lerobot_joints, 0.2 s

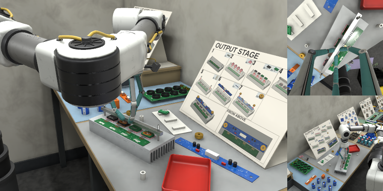R joints 70 82 -58 124 -91 96 31, 384 -328 856, 0 0 -100, -99 -16 0, 20, tips 0 -7 199, 16 13 197, -15 13 197. Torso joints 249. Base. Camera -59 -1003 1246, 55 75 -36, 80 -59 0
{"j1.pos": 69.5, "j2.pos": 82.3, "j3.pos": -57.7, "j4.pos": 124.2, "j5.pos": -90.7, "j6.pos": 96.0, "j7.pos": 31.4, "grip.pos": 11, "thumb_x.pos": 0.0, "thumb_y.pos": -7.3, "thumb_z.pos": 199.5, "index_x.pos": 16.2, "index_y.pos": 13.1, "index_z.pos": 197.3, "middle_x.pos": -15.5, "middle_y.pos": 13.3, "middle_z.pos": 197.5, "t1.pos": 249.0, "forward.pos": 0.0, "left.pos": 0.0, "turn_left.pos": 0.0}

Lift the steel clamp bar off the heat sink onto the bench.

{"j1.pos": 70.3, "j2.pos": 82.1, "j3.pos": -57.0, "j4.pos": 124.1, "j5.pos": -89.9, "j6.pos": 97.2, "j7.pos": 31.5, "grip.pos": 2, "thumb_x.pos": 0.0, "thumb_y.pos": 8.5, "thumb_z.pos": 193.1, "index_x.pos": 9.2, "index_y.pos": 5.1, "index_z.pos": 194.3, "middle_x.pos": -8.5, "middle_y.pos": 5.3, "middle_z.pos": 194.5, "t1.pos": 249.1, "forward.pos": 0.0, "left.pos": -0.1, "turn_left.pos": 0.0}
